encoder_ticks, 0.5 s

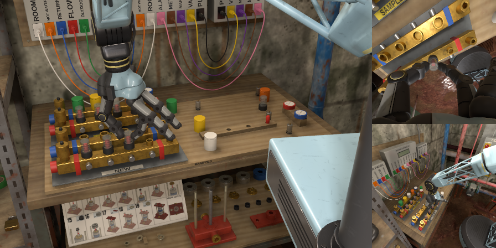R joints -69 57 -40 92 42 50 122, 591 477 114, -2 -5 -100, -33 -94 5, 16, tips 0 -22 175, 30 126 155, 0 17 178, -30 126 155. Torso joints 589. Camera -327 396 630, 88 -7 -48, -9 -100 -2
1266,2694,1598,3099,2531,2612,3433,16,0,-22,175,30,126,155,0,17,178,-30,126,155,589

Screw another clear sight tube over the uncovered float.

1228,2735,1516,3093,2636,2672,3837,1,0,-2,167,30,126,155,0,-16,161,-30,126,155,590
